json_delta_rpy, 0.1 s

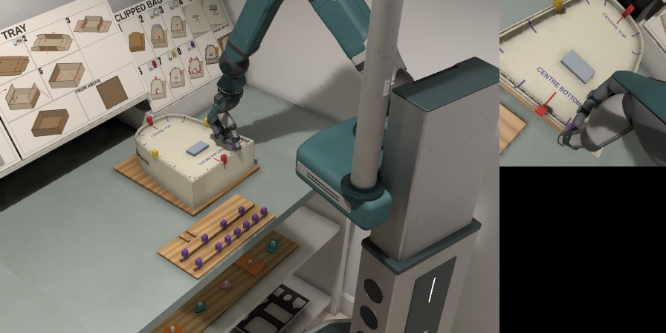R 430 174 915, -47 -12 -87, 84 24 -49, 8, tips 21 16 126, 20 37 110, 6 40 64. Base. Camera -830 993 1979, 65 -46 -60, -57 -82 1

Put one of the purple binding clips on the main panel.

{"arm": {"position": {"x": -0.1, "y": 0.4, "z": -2.0}, "rotation": {"roll": 0.2, "pitch": -0.3, "yaw": -1.0}, "grip": 0.00}}
